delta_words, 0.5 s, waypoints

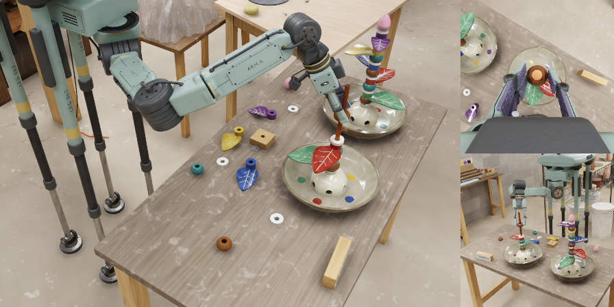R 281 721 968, 49 87 -3, -6 0 -100, 40. Base. Camera 998, 0 67 74, 100 0 0

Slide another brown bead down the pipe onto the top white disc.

R left 1 down 62 away 1 tipaway 0 close 5 B500500500
